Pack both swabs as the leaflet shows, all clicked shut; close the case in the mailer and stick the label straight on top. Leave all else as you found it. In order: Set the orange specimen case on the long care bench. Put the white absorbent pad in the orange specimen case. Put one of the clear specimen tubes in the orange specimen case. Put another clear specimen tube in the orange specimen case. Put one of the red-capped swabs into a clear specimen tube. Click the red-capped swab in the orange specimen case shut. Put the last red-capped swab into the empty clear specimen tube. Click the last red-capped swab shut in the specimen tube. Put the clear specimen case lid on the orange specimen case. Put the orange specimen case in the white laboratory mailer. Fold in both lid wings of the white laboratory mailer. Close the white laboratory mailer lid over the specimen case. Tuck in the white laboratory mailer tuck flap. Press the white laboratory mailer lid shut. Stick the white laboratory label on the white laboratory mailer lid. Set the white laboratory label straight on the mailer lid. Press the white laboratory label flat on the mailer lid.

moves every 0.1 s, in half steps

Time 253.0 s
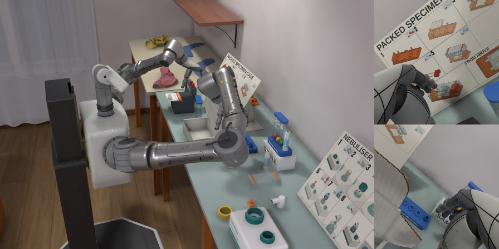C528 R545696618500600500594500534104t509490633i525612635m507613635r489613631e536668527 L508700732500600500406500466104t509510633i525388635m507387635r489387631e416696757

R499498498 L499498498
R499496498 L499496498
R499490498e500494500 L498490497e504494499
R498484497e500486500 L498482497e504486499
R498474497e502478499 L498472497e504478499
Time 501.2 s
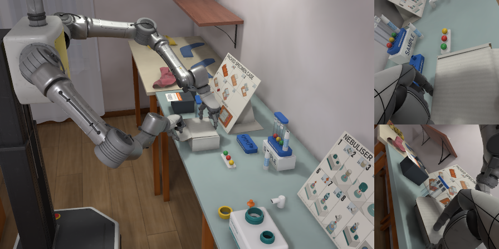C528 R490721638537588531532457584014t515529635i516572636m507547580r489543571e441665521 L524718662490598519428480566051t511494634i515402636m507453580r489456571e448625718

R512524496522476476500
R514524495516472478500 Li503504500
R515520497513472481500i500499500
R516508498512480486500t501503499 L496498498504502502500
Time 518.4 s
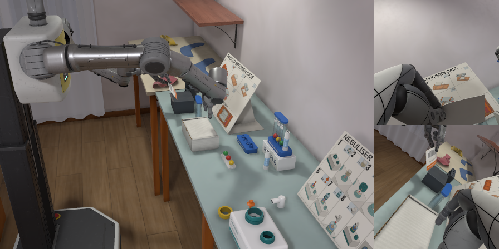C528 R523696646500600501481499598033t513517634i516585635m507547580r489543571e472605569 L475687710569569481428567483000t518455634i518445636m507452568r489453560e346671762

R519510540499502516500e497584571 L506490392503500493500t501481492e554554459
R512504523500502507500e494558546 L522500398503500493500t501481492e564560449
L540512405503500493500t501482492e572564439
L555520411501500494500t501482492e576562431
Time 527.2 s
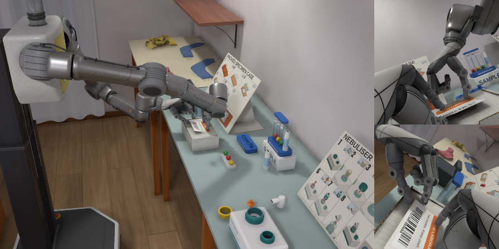C528 R521716654495600500483499598032t513517634i516584636m507547580r489543571e468631583 L502712661567572481426564482007t516467635i517434636m507453580r489456571e382699721

L462474520
L457462526e474490539
Rt500499501 L451452535e472482550
L450446541e470478554
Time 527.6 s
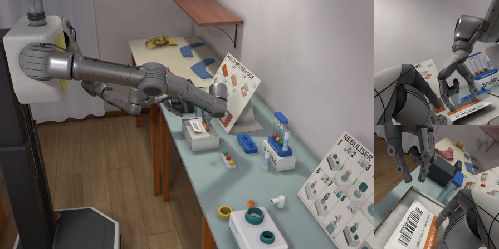C528 R521716654495600500483499598032t513517634i516584636m507547580r489543571e468631583 L495706666567572481426564482005t516465635i517434636m507453580r489456571e375697729

Ri500501499 L452446542e471476553
R495510496t500499500 L455452537e472476547
Ri500499500 L467464526e480482534
Ri500500501 L477476516e489488523
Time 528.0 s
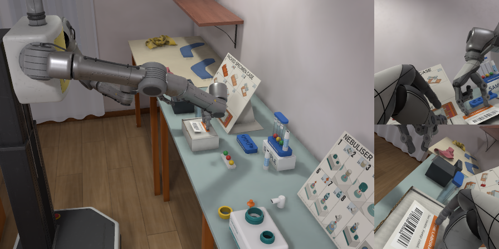C528 R521716654495600500483499598033t513517634i516585635m507547580r489543571e468631583 L485696674567572481426564482005t516465635i517434636m507453580r489456571e369692738

L490488507e495494511
L497494502e500496503
Le502500499
hold
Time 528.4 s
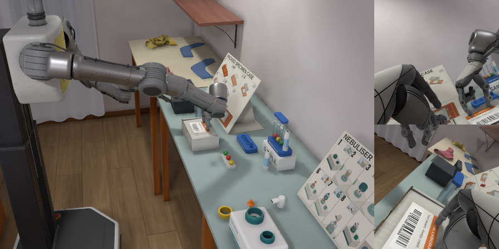C528 R521716654495600500483499598033t513517634i516585636m507547580r489543571e468631583 L483694676567572481426564482005t516465635i517434636m507453580r489456571e368692740

hold
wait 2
Ri500500499 L502500499
hold
Rt500499500
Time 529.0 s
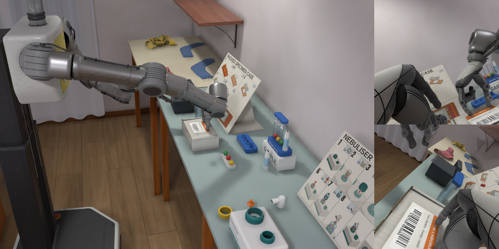C528 R521716654495600500483499598032t513517634i516584635m507547580r489543571e468631583 L483694676567572481426564482005t516465635i517434636m507453580r489456571e368692740

hold
Ri500500501
R495504496 Lt499503500i499498500
R492496496 Lt499506500i499494500
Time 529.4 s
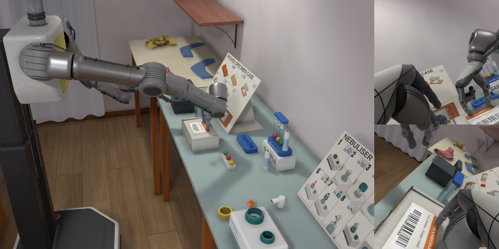C528 R521716654495600500482499598033t513517634i516584636m507547580r489543571e469631583 L483694676567572481426564482007t516466635i517433636m507453580r489456571e368692740

R483490493t500499501 Lt498509500i499491500
R467488489 Lt499510500i500489500
R463492490 Lt498511500i500489500
R470504492t500501500 Lt498511499i500489499
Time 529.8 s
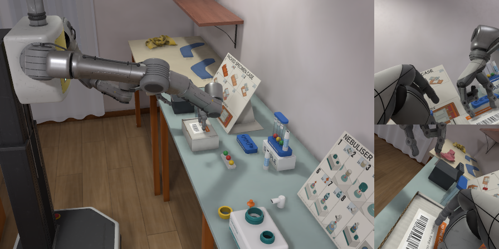C528 R516715653495600501482499598034t513516635i516585636m507547580r489543571e471625576 L483694676567572481426564482023t514476635i516422636m507453581r489456571e368692740

R481514494 Lt499511499i500489499
R492514496 Li500493500
R495506496
R495498496
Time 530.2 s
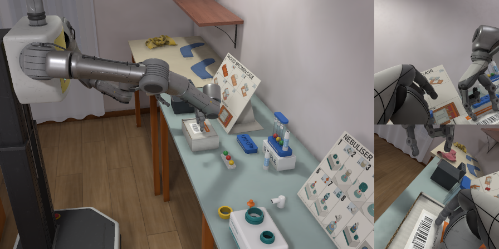C528 R514716653495600500482499598033t513516634i516585636m507547580r489543571e471625575 L483694676567572481426564482039t512487634i516411635m507453581r489456571e368692740

R486492495
R474484492t500501500
R466486490
R470498492
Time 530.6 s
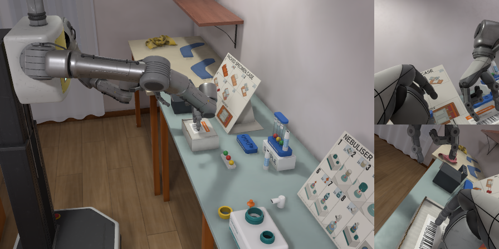C528 R509714651495600501482498598033t513517634i516585636m507547580r489543571e471621571 L483694676567572481426564482039t512487634i516411635m507453581r489456571e368692740

R479512495
R492518496
R498514497
R498506497 L499498498
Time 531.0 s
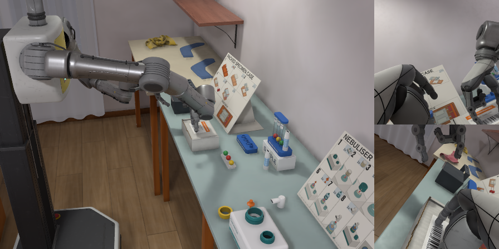C528 R508716651495600501483499598032t513517634i516585636m507547580r489543571e471622570 L483694676567572481426564482039t512487634i516411635m507453581r489456571e368692740

R500498493
R501488484
R505484472t500499500
R507490458
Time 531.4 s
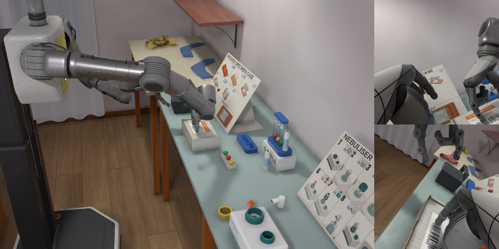C528 R509715647495600501482498598032t513517634i516585636m507547580r489543571e472620567 L483694676567572481425564482039t512487634i516411635m507453581r489456571e368692740

R505502459
R504514475
R500516490
R499510498
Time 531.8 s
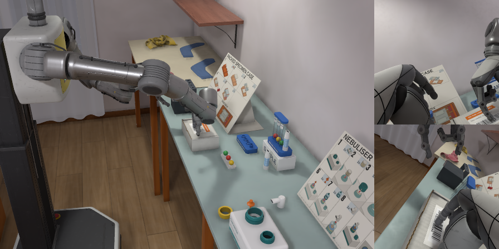C528 R510716643495600501482498598033t513517634i516585636m507547580r489543571e471621564 L483694676567572481426564482039t512487634i516411635m507453581r489456571e368692740

R499502498
R504492499
R514486502
R529486506
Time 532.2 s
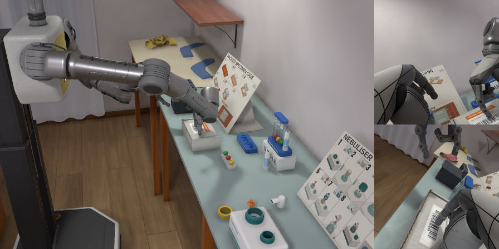C528 R512715643495600501482498598033t513517634i516585636m507547580r489543571e471621564 L483694676567572481425564482039t512487634i516411635m507453581r489456571e368692740

R529496506
R518510504
R506514501
R500510500
